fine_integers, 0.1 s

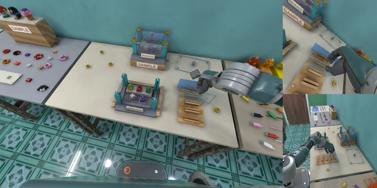R 447 -258 103, 1 0 -100, 98 -20 1, 13, tips 15 33 125, 23 60 126, 6 61 125, -10 41 66, -21 39 59. Base. Head 2 57. Camera 122 -2 545, 55 2 -84, 4 -100 0
44656,-25797,10262,24350,19785,61,1290,1452,3288,12477,2345,6049,12595,600,6108,12531,-967,4056,6633,-2145,3918,5944,0,0,0,378,9908

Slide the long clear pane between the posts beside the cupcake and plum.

44641,-25805,9203,24345,19774,68,1326,1450,3272,12479,2342,6043,12595,599,6114,12529,-968,4056,6644,-2125,3923,5948,2,10,0,360,9908
